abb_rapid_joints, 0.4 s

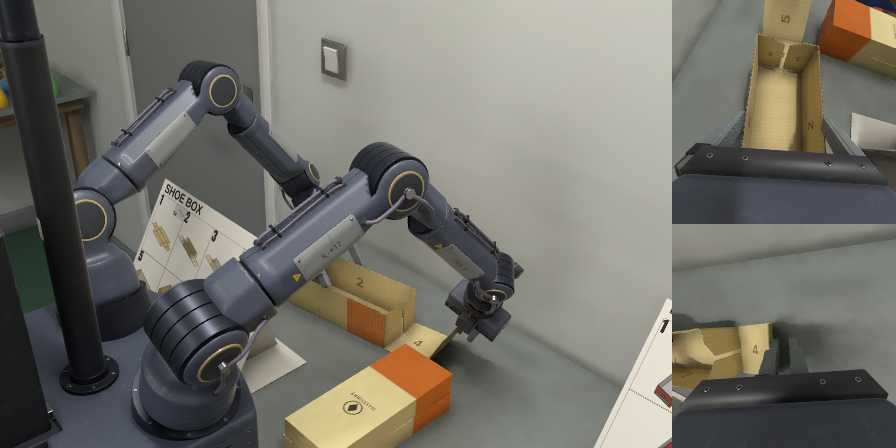R joints -2 62 -26 73 46 41 127, 631 -214 72, 27 38 -89, 19 -92 -34, 14. L joints -4 61 -15 80 47 51 65, 556 75 91, 1 -66 -76, -97 -18 14, 110. Torso joints 593. Base. Camera -291 -912 947, 56 67 -49, 77 -64 1
T_ROB_R: MoveAbsJ [-1.7,62.1,-26.1,72.8,46.1,40.9,126.7], vmax, fine, tool0;
T_ROB_R: g_MoveTo 13.9;
T_ROB_L: MoveAbsJ [-4.1,61.4,-15.5,79.9,46.8,50.9,65.5], vmax, fine, tool0;
T_ROB_L: g_MoveTo 110.0;
Set_torso [593.2];
Set_base [0.0,0.0,0.0];

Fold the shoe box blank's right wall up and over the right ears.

T_ROB_R: MoveAbsJ [4.5,66.0,-20.2,69.3,50.1,45.8,123.6], vmax, fine, tool0;
T_ROB_R: g_MoveTo 14.0;
T_ROB_L: MoveAbsJ [-4.0,61.5,-15.1,80.7,47.3,48.9,64.0], vmax, fine, tool0;
